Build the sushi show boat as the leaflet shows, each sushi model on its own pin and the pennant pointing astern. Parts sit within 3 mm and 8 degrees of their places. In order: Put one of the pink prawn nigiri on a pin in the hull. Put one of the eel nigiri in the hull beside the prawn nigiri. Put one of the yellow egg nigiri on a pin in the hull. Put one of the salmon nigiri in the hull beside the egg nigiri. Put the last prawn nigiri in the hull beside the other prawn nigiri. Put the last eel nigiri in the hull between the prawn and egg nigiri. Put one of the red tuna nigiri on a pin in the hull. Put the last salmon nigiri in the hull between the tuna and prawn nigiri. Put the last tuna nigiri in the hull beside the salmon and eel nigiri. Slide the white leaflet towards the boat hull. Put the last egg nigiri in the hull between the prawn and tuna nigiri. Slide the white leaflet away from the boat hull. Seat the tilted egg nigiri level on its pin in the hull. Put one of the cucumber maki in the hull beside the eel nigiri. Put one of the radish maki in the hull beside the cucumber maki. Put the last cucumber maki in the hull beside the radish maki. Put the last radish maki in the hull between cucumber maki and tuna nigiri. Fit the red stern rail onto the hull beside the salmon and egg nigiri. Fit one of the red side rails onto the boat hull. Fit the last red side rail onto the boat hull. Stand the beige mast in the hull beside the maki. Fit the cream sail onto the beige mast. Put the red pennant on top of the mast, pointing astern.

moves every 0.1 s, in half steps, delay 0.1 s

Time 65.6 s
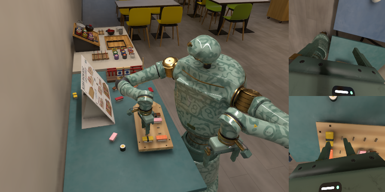C535 R502712465500600500453500589041e468676529 L575677384500600501403500477110e645640379

R383518526499438502503e509538551
R383528526499440502500e515542540
R385536524497444501500e514534534
R397550522497454501500e518538523
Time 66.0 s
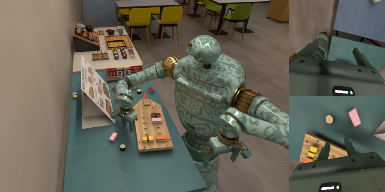C535 R474717471501600500417501556046e471684541 L575677384500600501403500477110e645640379

R412562518499462502500
R443564514501474503500
R475554507501486503500
R493532502
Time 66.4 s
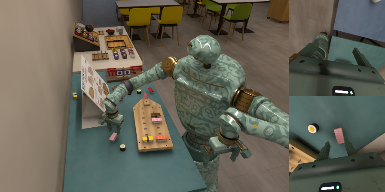C535 R458729474501600500406501534046e475693542 L575677384500600501403500477110e645640379

R500512500499500502500
hold
hold
hold
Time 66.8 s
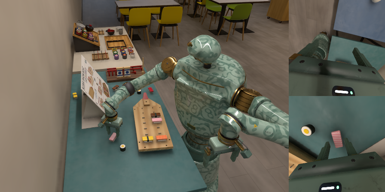C535 R458731474500600500406500533046e476694542 L575677384500600501403500477110e645640380

hold
R497518501
R496538501
R496538499
R498528499e516524497
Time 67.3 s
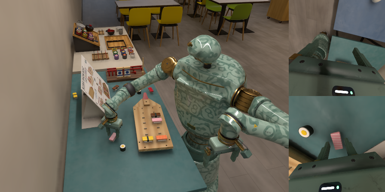C535 R457736474501600500406500534046e478698542 L575677384500600501403500477110e645640379

R499514502
hold
hold
R502498501499500502478
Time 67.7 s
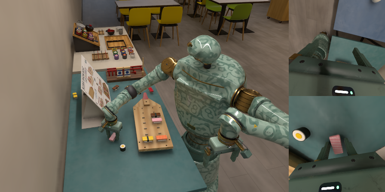C535 R457739474500600500406500534046e479700542 L575677384500600501403500477110e645640379

hold
R500498500500500500500
hold
R500498500500500500494
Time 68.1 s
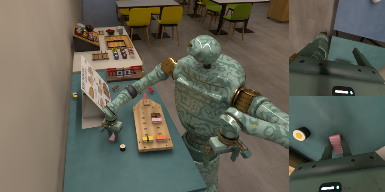C535 R457739473500600500406500534028e479700542 L575677384500600501403500477110e645640379

hold
hold
R504478501500504500500
R508454502500510500500
R526428504500524500500
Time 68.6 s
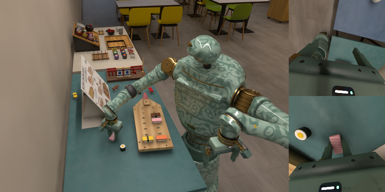C535 R457734474500600500407500537028e478697542 L575677384500600501403500477110e645640379

R546416506500540500500
R568422511501554498500
R583436516501562498500
R591452518501564498500
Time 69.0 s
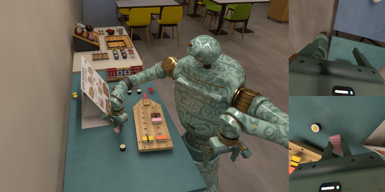C535 R468721475499600499422500562028e472687546 L575677384500600501403500477110e645640379

R595464518501564496500
R601476517501566496500
R605486519501564498500
R603504518503556499500
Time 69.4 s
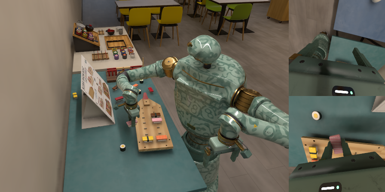C535 R488714479499600499458500591028e468677548 L575677384500600501403500477110e645640379

R595520518503546499500e500506479
R563530512501528498500
R534534506501514498500
R511524504
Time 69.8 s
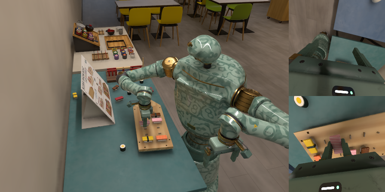C535 R504719483500600500485500599028e468678545 L575677384500600501403500477110e645640379

hold
hold
hold
R500500500
R500502500
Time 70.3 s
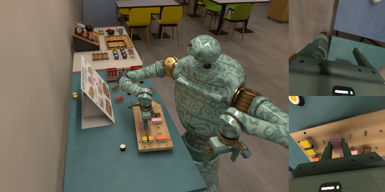C535 R504721483500600500486500599028e469679546 L575677384500600501403500477110e645640379

R502506501
R502508501
R502510501
R500510500
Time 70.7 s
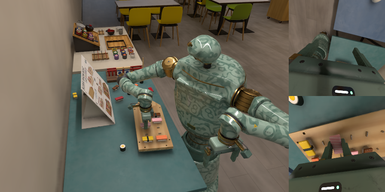C535 R505722483500600500486500599028e469680546 L575677384500600501403500477110e645640379

R500510500
R500508500
R499510502
R499510502
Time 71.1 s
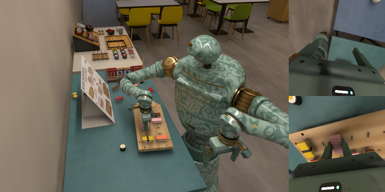C535 R505725483501600500486500599028e470682546 L575677384500600501403500477110e645640379

R500508500
R500502500
hold
hold
hold
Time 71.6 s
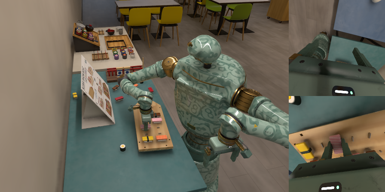C535 R505725483500600500486500599028e470682546 L575677384500600501403500477110e645640379

R500502500500500500510
R500496500500500500508
R500476500
R496454501500504500500
R462444501500520500500
